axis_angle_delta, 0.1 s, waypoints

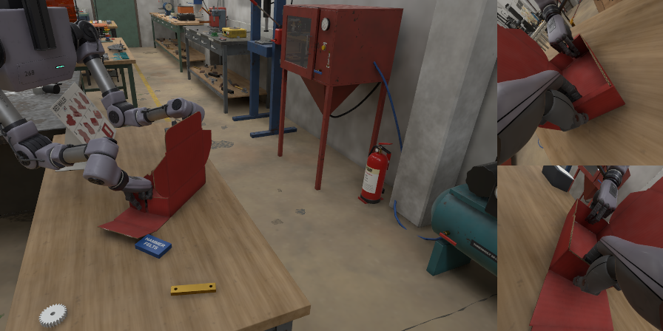R 532 -118 808, 4 9 -100, 22 97 9, 0, tips 14 39 123, 21 50 125, 5 52 124, -12 43 56, -28 40 50. L 545 131 826, 5 1 -100, -17 98 0, 8, tips 14 -34 124, 21 -55 124, 5 -59 124, -12 -43 54, -28 -40 51. Base. Camera 1231 -862 1447, -35 82 -45, 92 39 1

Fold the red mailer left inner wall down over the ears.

right position: -0.6 0.0 -0.9; rotation: -0.11 -0.89 0.44 0.2; gripper: 0.0; thumb: 0.4 2.7 -1.2; index: -0.1 -1.4 -0.7; middle: 0.0 -1.2 -0.6; ring: 0.0 0.0 0.0; little: 0.0 -0.1 0.1
left position: -0.9 0.4 -1.1; rotation: -0.21 0.95 0.23 3.0; gripper: 0.0; thumb: 0.7 -4.3 -2.4; index: -0.1 1.8 -0.9; middle: 0.0 1.7 -0.9; ring: 0.0 0.1 0.3; little: 0.0 0.0 0.0
base: 0.0 0.0 0.0
